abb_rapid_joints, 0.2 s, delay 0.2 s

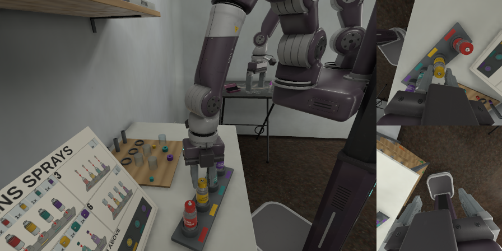R joints -29 15 31 108 0 26 29, 349 -28 1019, 0 0 -100, 0 -100 0, 94. L joints 89 33 36 91 -1 20 64, 69 566 925, 0 1 -100, 47 88 1, 32. Torso joints 809. Base. Camera -230 824 1284, 73 -53 -44, -60 -80 -3
T_ROB_R: MoveAbsJ [-28.8,15.0,31.0,108.0,0.0,26.1,28.8], vmax, fine, tool0;
T_ROB_R: g_MoveTo 94.0;
T_ROB_L: MoveAbsJ [88.6,32.8,35.8,90.9,-0.6,19.9,64.0], vmax, fine, tool0;
T_ROB_L: g_MoveTo 31.8;
Set_torso [808.9];
Set_base [0.0,0.0,0.0];

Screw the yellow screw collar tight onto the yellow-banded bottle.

T_ROB_L: MoveAbsJ [88.7,32.8,35.9,90.8,-0.4,19.9,115.1], vmax, fine, tool0;
Set_base [0.0,0.1,0.0];
